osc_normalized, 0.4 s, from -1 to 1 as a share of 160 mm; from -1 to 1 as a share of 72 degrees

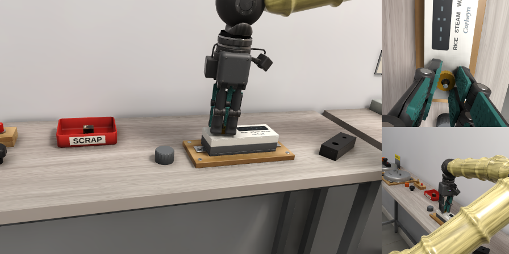R 645 16 923, 1 2 -100, -92 40 0, 21. Camera 126 376 1183, 80 -44 -40, -45 -89 7

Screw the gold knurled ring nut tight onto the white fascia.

[-0.003, 0.005, 0.005, -0.001, 0.009, -0.675, 1.00]
